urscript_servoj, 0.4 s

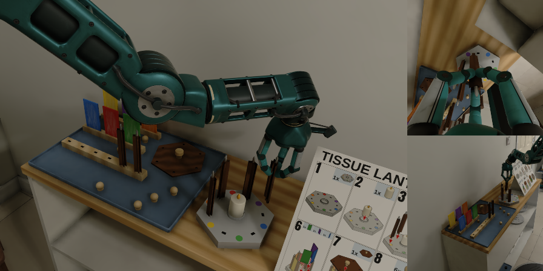R joints 11 38 52 31 -65 130, 618 -47 166, -5 3 -100, -83 -55 2, 4, tips 0 -9 149, 8 5 150, -11 6 153. Torso joints 826. Base. Camera 148 -474 668, 43 70 -57, 87 -48 8
servoj([0.1862, 0.6591, 0.9148, 0.5343, -1.1404, 2.2694])
rq_move(249)
set_thumb([0.000, -0.009, 0.149])
set_index([0.008, 0.005, 0.150])
set_middle([-0.011, 0.006, 0.153])
set_torso([0.826])
set_base([0.000, 0.000, 0.0000])

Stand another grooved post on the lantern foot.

servoj([0.2081, 0.6489, 0.8617, 0.5572, -1.1058, 2.2193])
rq_move(195)
set_thumb([-0.002, 0.014, 0.134])
set_index([-0.026, -0.008, 0.121])
set_middle([0.032, -0.018, 0.107])
